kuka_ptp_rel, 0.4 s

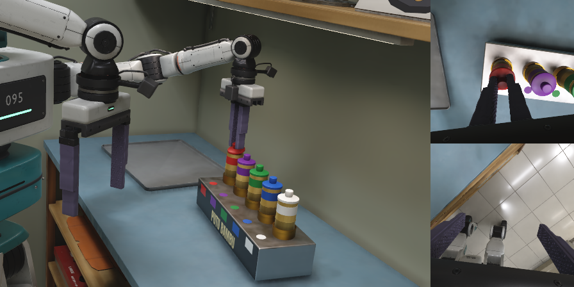R joints 149 19 -135 98 -36 73 -133, 422 -123 261, 0 0 -100, 0 -100 0, 128. L joints 92 71 -71 79 87 -110 66, 450 506 200, 1 0 -100, 85 -52 1, 17. Torso joints 376. Base. Camera 911 -870 637, -34 89 -29, 92 38 9

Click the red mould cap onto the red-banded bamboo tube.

R: PTP_REL {A1 -0.12, A2 -0.16, A3 0.05, A4 -0.30, A5 0.06, A6 0.16, A7 -0.06}
L: PTP_REL {A1 -0.77, A2 0.11, A3 -0.14, A4 0.08, A5 0.00, A6 0.85, A7 -0.04}
L: GRIP(0.4)
